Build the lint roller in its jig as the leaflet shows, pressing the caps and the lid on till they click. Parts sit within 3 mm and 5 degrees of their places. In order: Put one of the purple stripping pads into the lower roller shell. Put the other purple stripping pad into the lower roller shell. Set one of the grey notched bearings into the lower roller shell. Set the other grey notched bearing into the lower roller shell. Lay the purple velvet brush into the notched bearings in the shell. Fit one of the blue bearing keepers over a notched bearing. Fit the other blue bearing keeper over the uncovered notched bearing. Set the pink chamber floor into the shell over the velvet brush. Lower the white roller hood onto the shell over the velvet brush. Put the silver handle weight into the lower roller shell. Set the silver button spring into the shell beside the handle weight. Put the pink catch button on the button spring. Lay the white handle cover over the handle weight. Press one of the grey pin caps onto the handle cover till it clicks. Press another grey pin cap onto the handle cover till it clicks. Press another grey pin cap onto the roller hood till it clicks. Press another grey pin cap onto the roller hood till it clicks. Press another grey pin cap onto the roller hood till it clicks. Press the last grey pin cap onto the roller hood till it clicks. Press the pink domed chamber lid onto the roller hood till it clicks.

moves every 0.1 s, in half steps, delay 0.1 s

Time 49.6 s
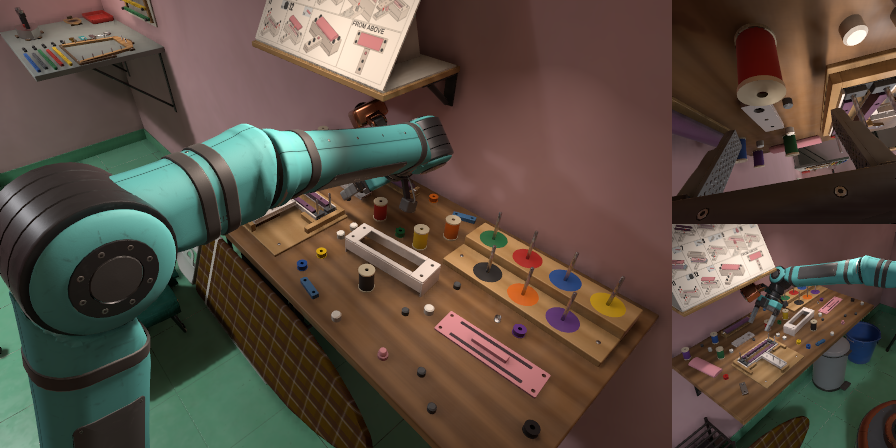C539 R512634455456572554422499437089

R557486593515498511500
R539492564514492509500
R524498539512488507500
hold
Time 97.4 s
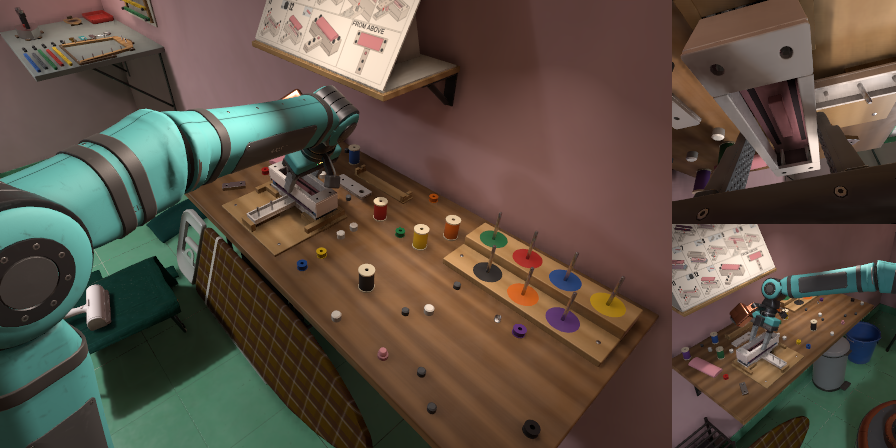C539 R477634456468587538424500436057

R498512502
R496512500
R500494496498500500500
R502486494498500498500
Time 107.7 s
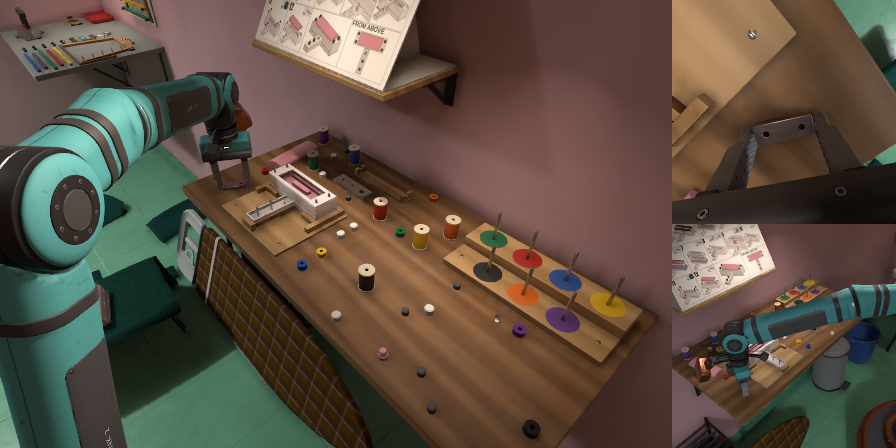C539 R434645473500600500402500481056

R537434446500476500500
R558438419500466500500
R573448397500458500500
R584458384500452500500
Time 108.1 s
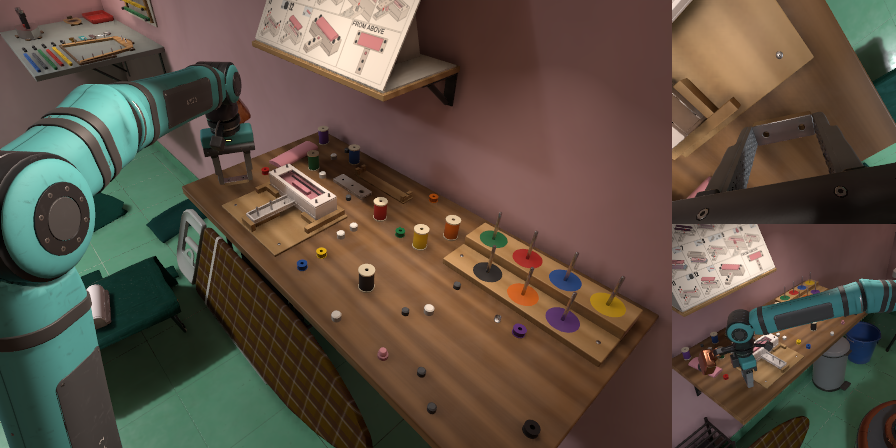C539 R438637467500600500404500471056

R588462376500452500500
R584466384500454498500
R575474396500460498500
R556490421498466498500
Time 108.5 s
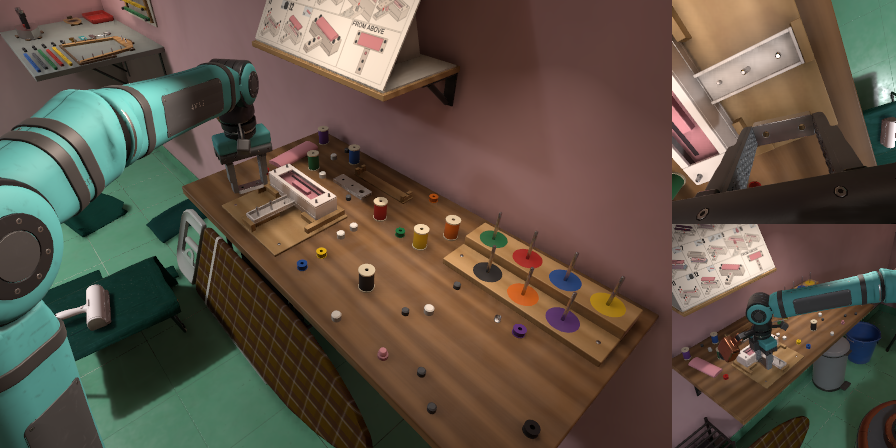C539 R451632450499600501414500449056

R539504446498474500500
R519508471
hold
hold
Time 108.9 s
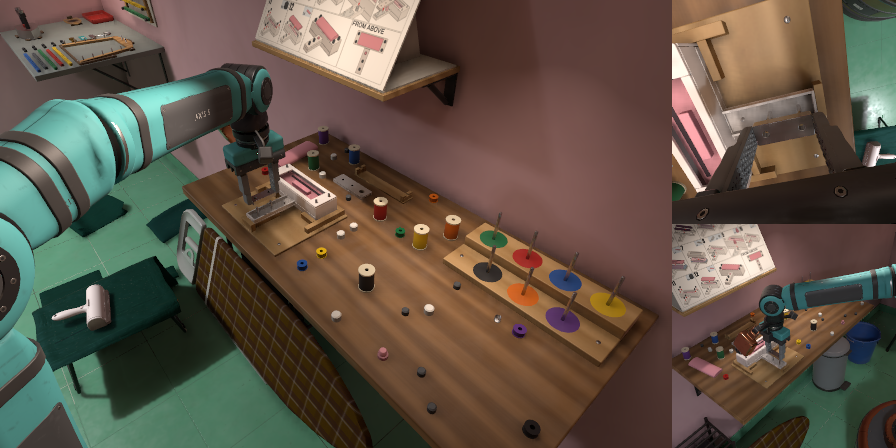C539 R458631440500600500423500436056

hold
hold
R500500498
R498504498
R498508498
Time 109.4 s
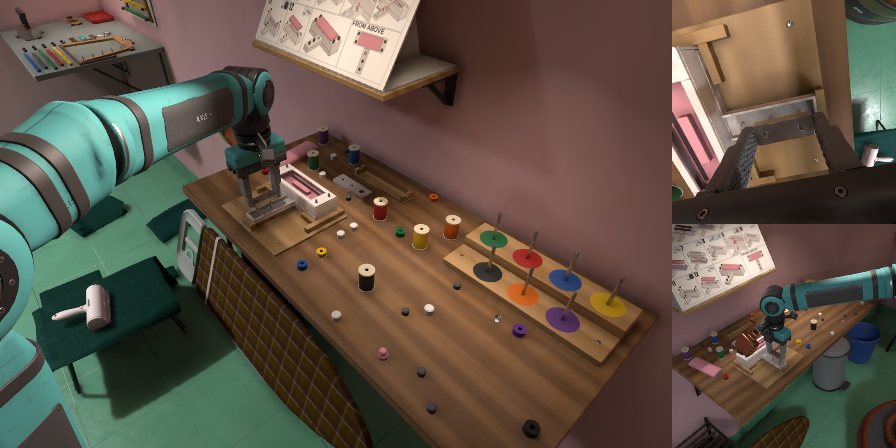C539 R459632440500600500424500435056

R498510498
R498510498
R498512498
R498512498
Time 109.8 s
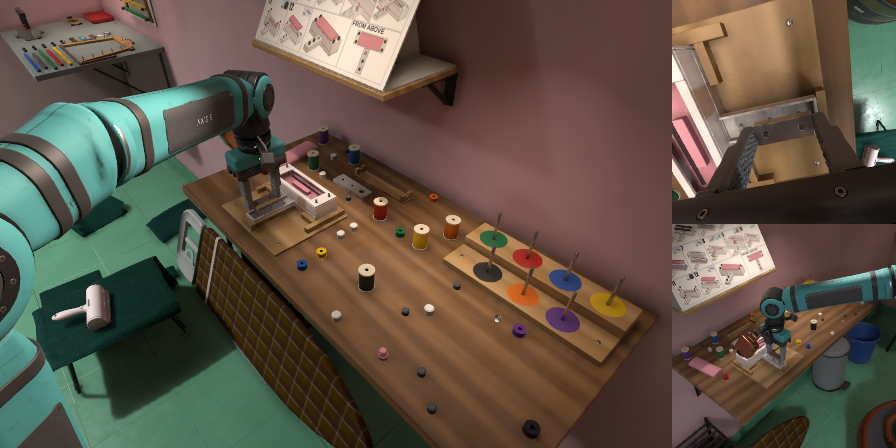C539 R458634440500600500424500435056

R500512498
R500512498
R500512496
R500512496
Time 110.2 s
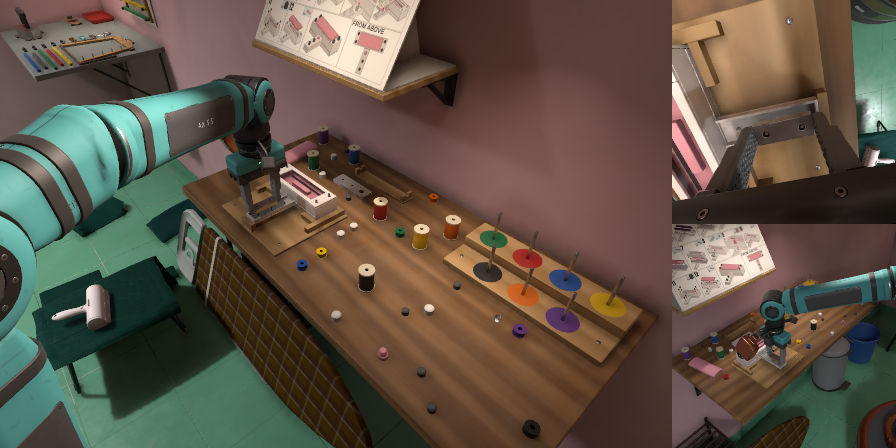C539 R458636440500600500424500435056

R500512496
R500510498
hold
hold
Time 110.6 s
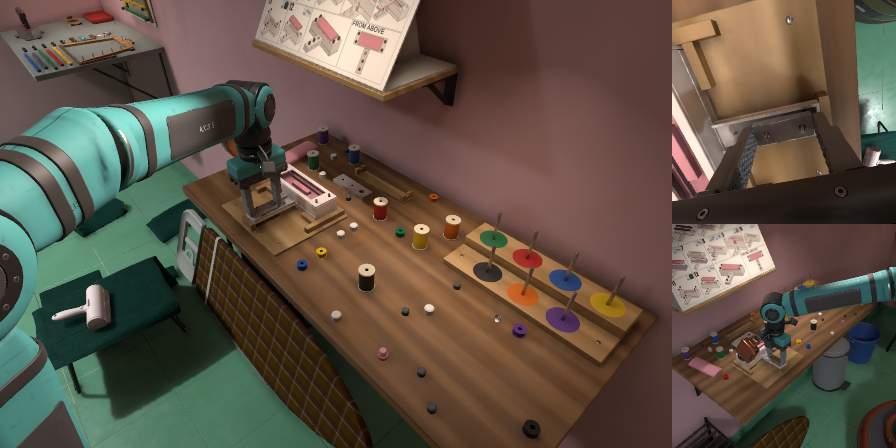C539 R458638440500600500424500435056

hold
hold
R500498498500500500510
R500496496500500500505
R502484494
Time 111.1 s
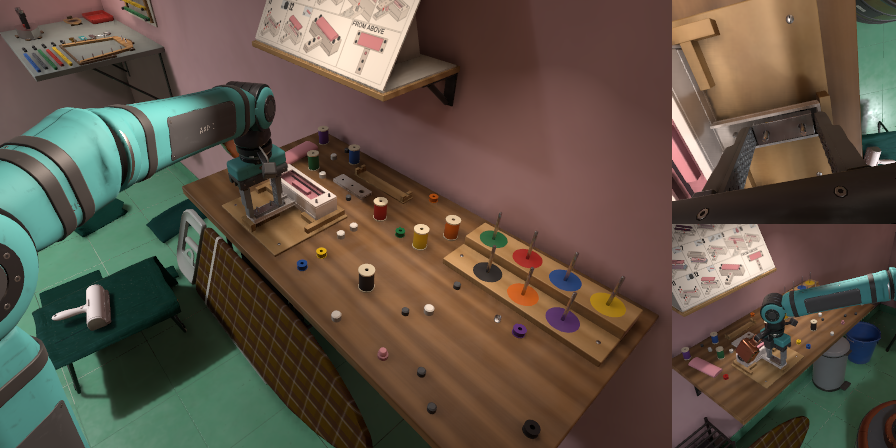C539 R458639440500600500424500435064

R506472490502502500500
R521460479502506500500
R540458466502510500466
R567456445500512500500
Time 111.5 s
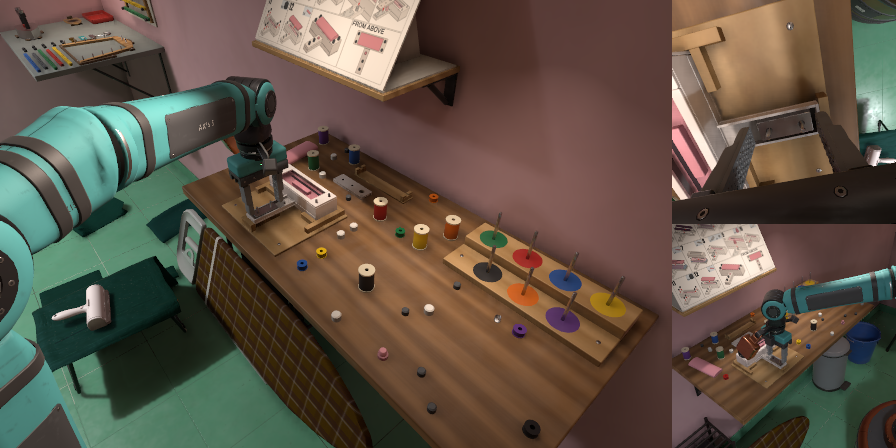C539 R460635438500600500423500436050

R590456426500514500500
R606462413500514500500
R619470408500514500500
R627484408500516500500
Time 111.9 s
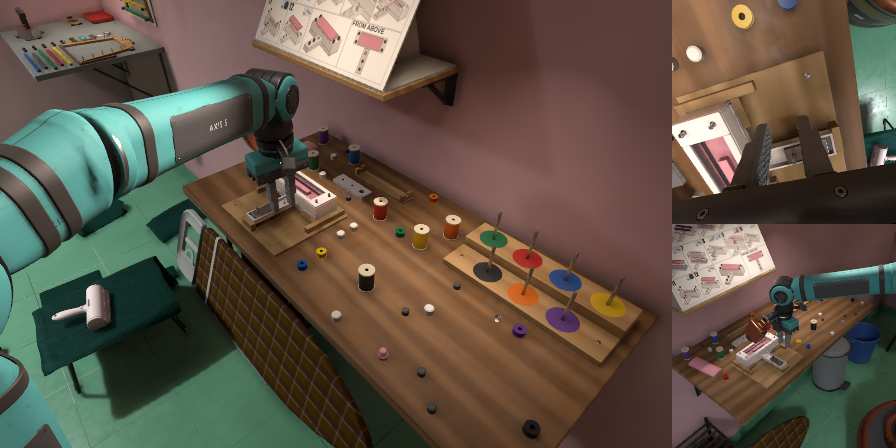C539 R473629428499600501419500442027

R632494412500516498500
R634504415500518498500
R636510417498518498500
R636512417498518498500
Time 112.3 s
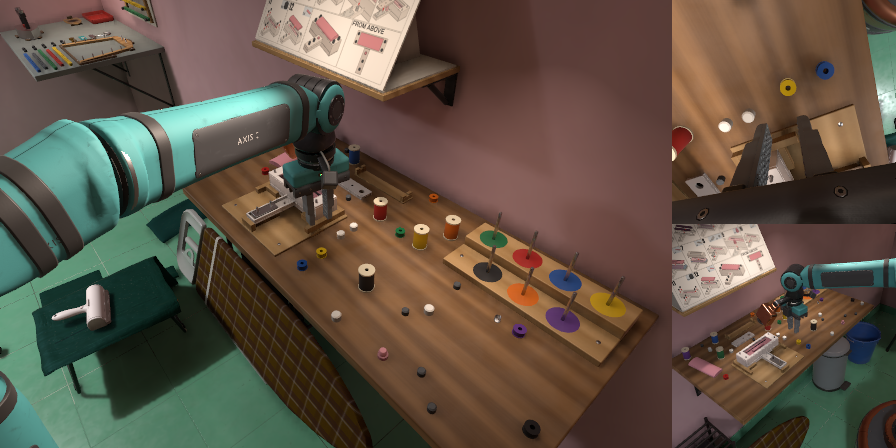C539 R492628416499600501414500449027

R636510417498518498500
R636508415500518498500
R634506413500518498500
R634508413500518498500
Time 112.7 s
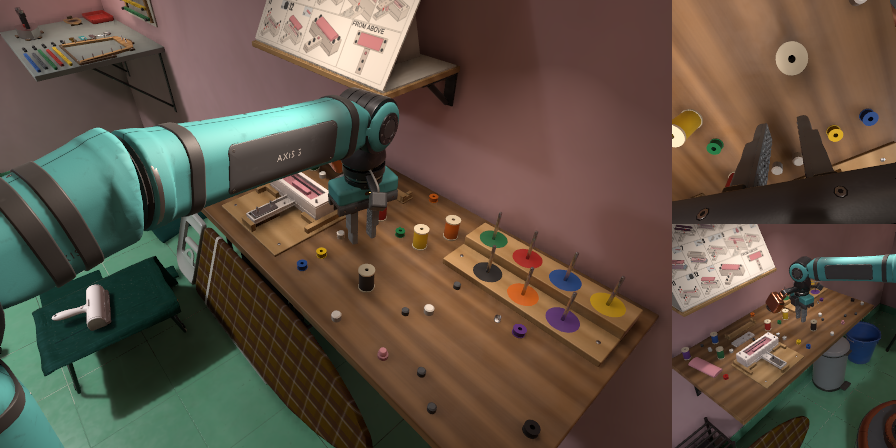C539 R512630403499600501410500457027

R634510413498518498500
R634514415498518498500
R634516415498518498500
R634516415498518500500
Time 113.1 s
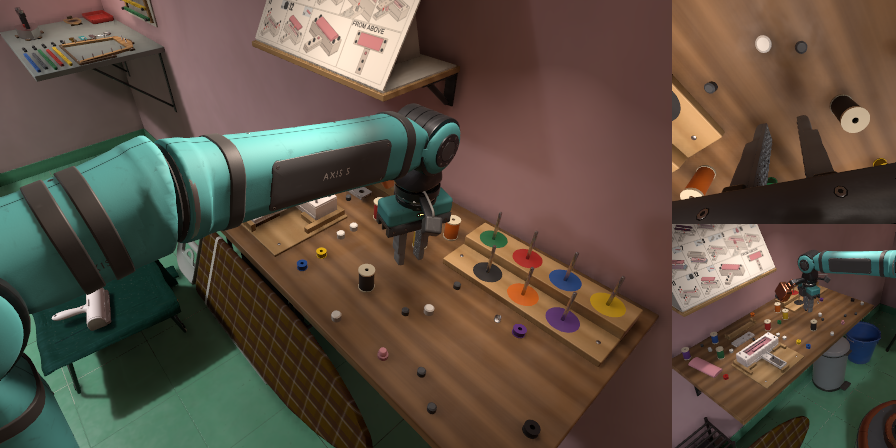C539 R532632391500600501406500466027

R634516415498516500500
R632516416498516500500
R626518418500516498500
R606522431500516498500
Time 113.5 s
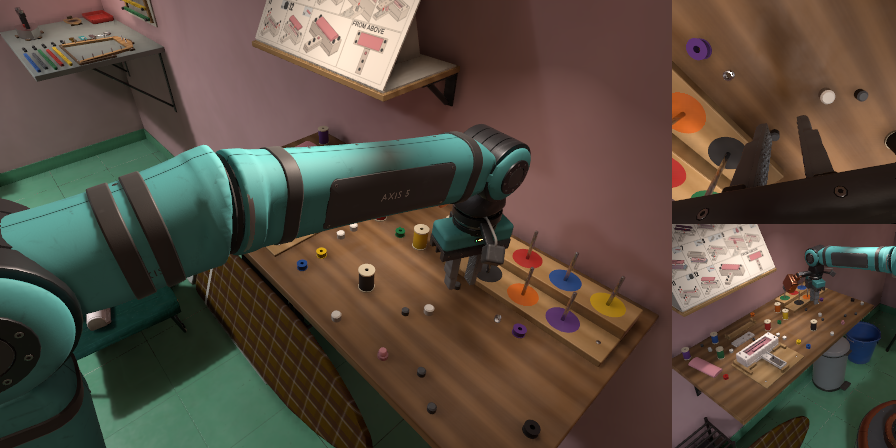C539 R552634378499600500403499474027

R583524446500516498500
R552520467
hold
hold
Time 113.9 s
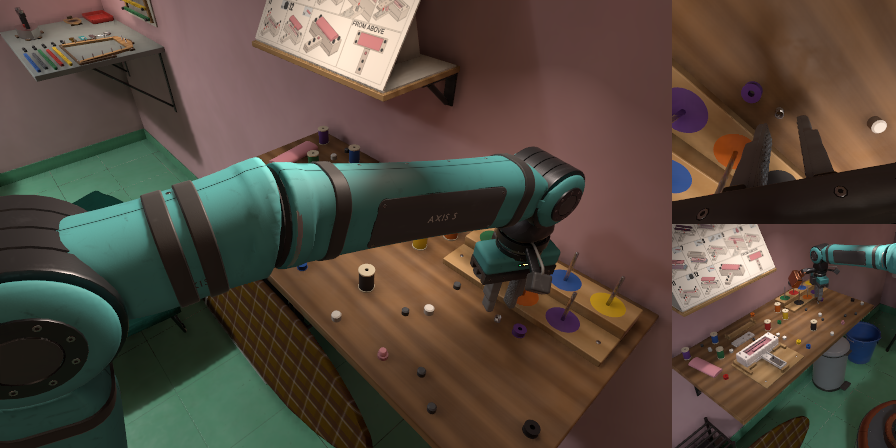C539 R565638370499600501402500482027

hold
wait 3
R496498502
hold
R496498504
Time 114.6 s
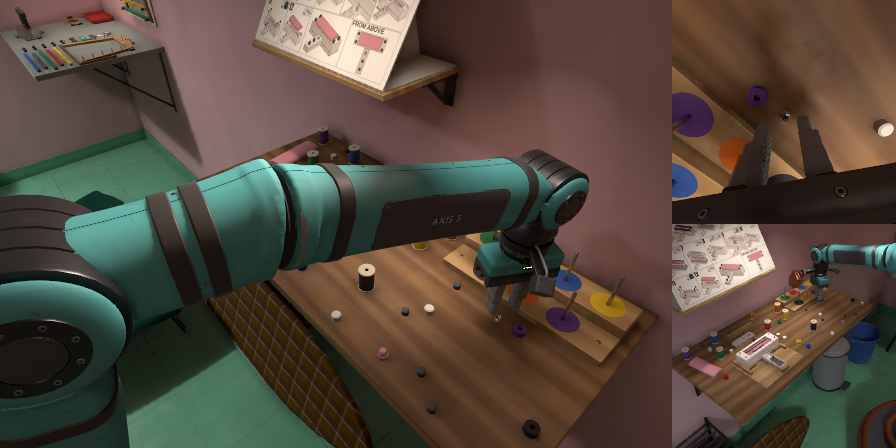C539 R566638370500600500402500482027

R496498502
hold
hold
R498512498
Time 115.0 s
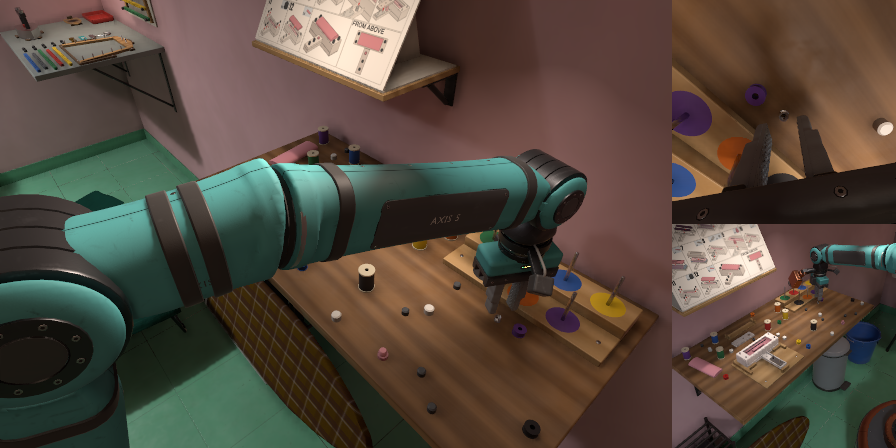C539 R566638370500600500402500482027

R498528498498502500500
R498536498
R498536500
R498524500
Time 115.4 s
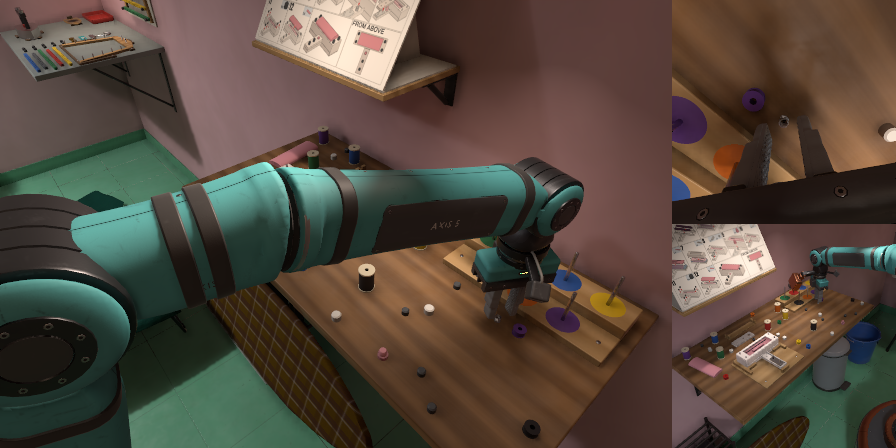C539 R566642370500600500402500483027

R498514500
hold
hold
hold
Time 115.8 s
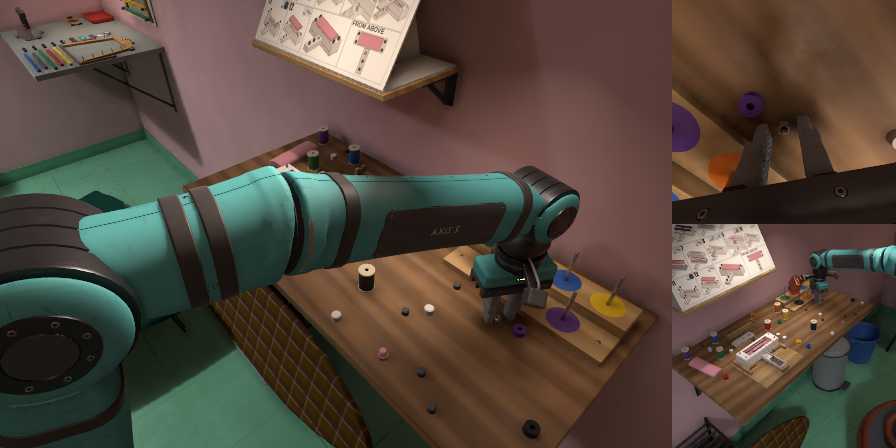C539 R566645370500600500401500483027

R498498500500500500481
hold
hold
hold
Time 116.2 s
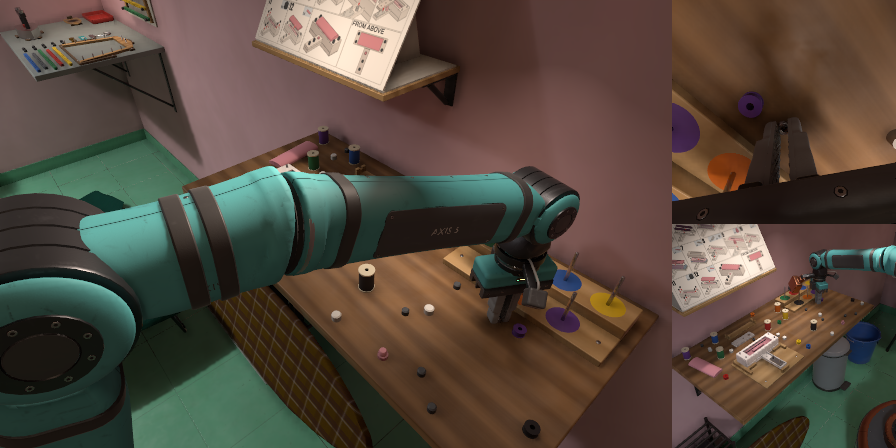C539 R566645370500600500401500483010

R496494500
R494486502500504500497
R484474509502508500500
R469460520502514498500
R444448537500518498500
R419440554500522498500
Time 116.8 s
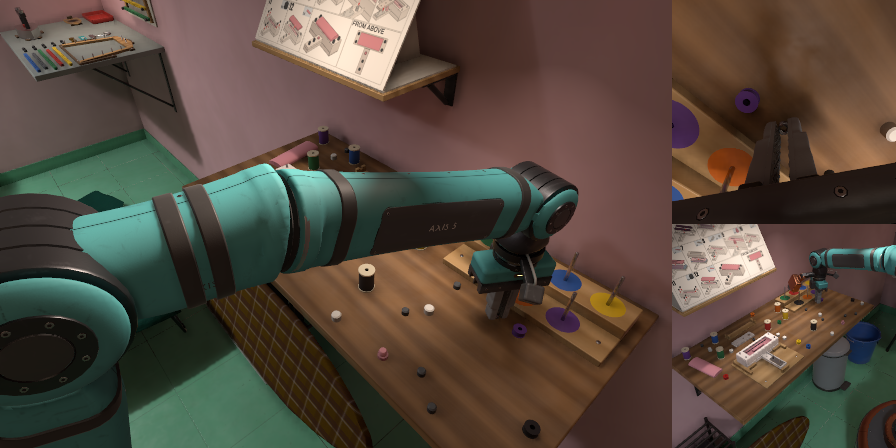C539 R564643371500600500401500486009

R399440567500524500500
R384448576500524500500
R378462580500526500500
R374476584502526500500
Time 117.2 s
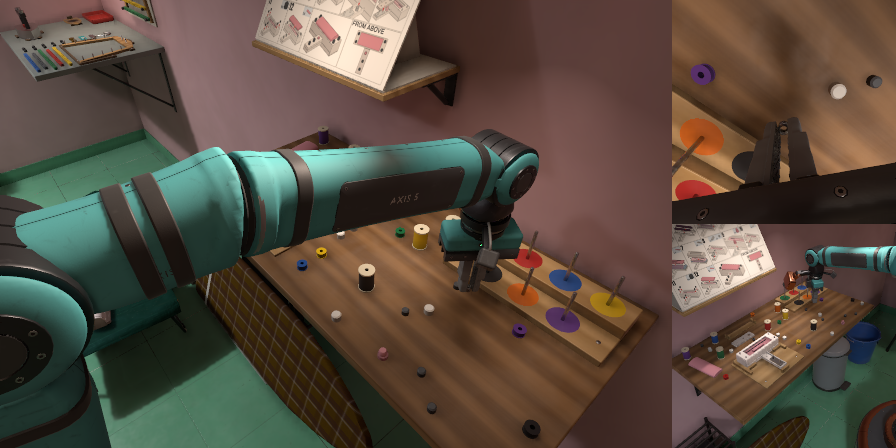C539 R551634380500600500400500498009

R372488584502528500500
R370498584502528502500
R372500586502528502500
R374500588500528502500
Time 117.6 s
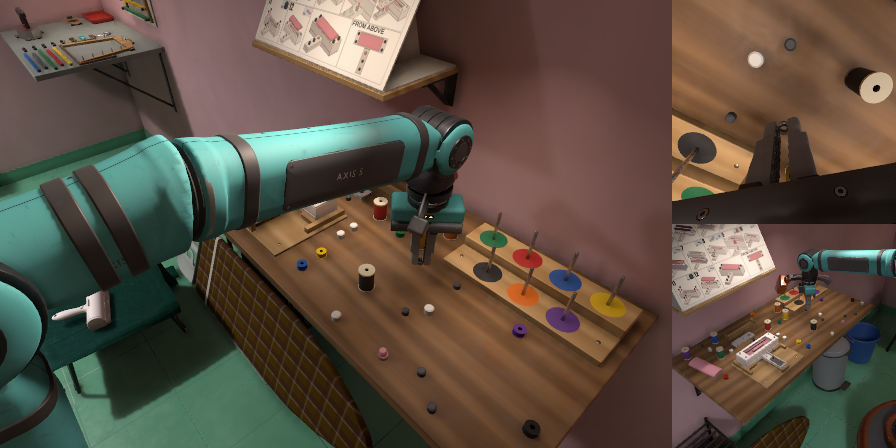C539 R533632393501600500401501512009

R373496590500528500500
R373494590500528500500
R372490588502526500500
R370488582502526500500
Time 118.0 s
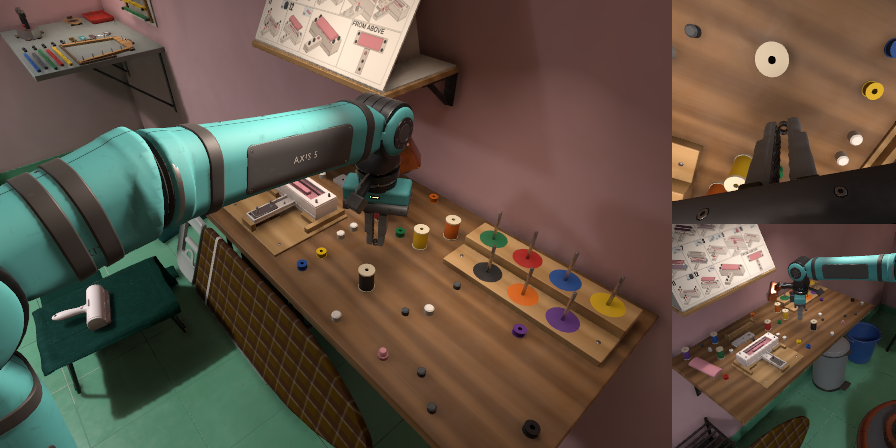C539 R514632406501600500403501526009

R366486575502526500500
R364486573502528500500
R368490578502528502500
R376496586502528502500
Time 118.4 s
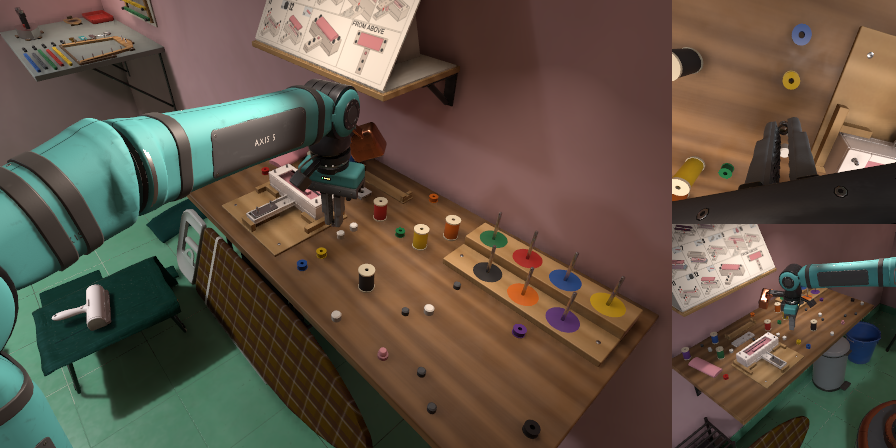C539 R494630418501600500408501539009

R387504599502528502500
R402512609500526500500
R420518610500526500500
R439522601500524500500
